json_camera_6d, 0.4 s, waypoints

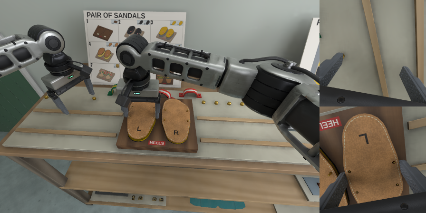R -59 23 482, 0 70 72, -100 -4 4, 91. L -285 -21 520, 0 70 71, -48 62 -62, 102. Base. Head 3 46. Camera 426, 0 -70 -72
{"right": {"position": [-0.059, 0.023, 0.482], "rotation": [-0.056, 0.714, -0.698, -0.998, -0.041, 0.038], "gripper": 0.091}, "left": {"position": [-0.285, -0.021, 0.520], "rotation": [0.876, 0.347, -0.336, -0.483, 0.623, -0.616], "gripper": 0.102}, "base": [0.000, 0.000, 0.000], "head": [0.053, 0.802]}

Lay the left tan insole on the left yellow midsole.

{"right": {"position": [-0.059, 0.027, 0.487], "rotation": [-0.054, 0.711, -0.701, -0.999, -0.038, 0.037], "gripper": 0.087}, "left": {"position": [-0.285, -0.021, 0.520], "rotation": [0.876, 0.347, -0.336, -0.483, 0.622, -0.616], "gripper": 0.102}, "base": [0.000, 0.000, 0.000], "head": [0.051, 0.801]}
